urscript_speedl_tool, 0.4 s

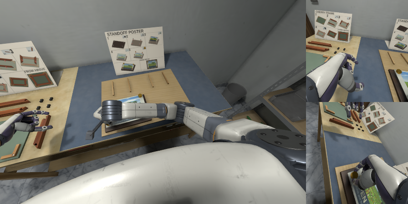R -245 516 215, 0 100 0, -87 0 49, 10, tips 12 28 125, 19 62 126, 7 44 69, -10 42 62, -22 41 56. L -485 434 190, 48 77 42, 66 0 -75, 38, tips 11 -9 124, 21 -88 125, 5 -36 72, -9 -34 63, -20 -35 59. Base. Head -15 56. Camera 584, 0 83 56, 100 0 0

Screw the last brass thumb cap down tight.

speedl(in_tool([0.000, 0.000, 0.000, 0.00, 0.00, 0.00]), a=5) # right
rq_move(214) # right
set_thumb([-0.004, -0.036, 0.007]) # right
set_index([-0.008, 0.036, 0.007]) # right
set_middle([0.000, 0.000, 0.000]) # right
set_ring([0.000, 0.000, 0.000]) # right
set_little([0.000, 0.000, 0.000]) # right
speedl(in_tool([0.000, 0.000, 0.000, 0.00, 0.00, 0.00]), a=5) # left
rq_move(156) # left
set_thumb([0.000, 0.000, 0.000]) # left
set_index([0.000, 0.000, 0.000]) # left
set_middle([0.000, 0.000, 0.000]) # left
set_ring([0.000, 0.000, 0.000]) # left
set_little([0.000, 0.000, 0.000]) # left
set_base([0.000, 0.000, 0.000])
set_head([0.00, 0.00])
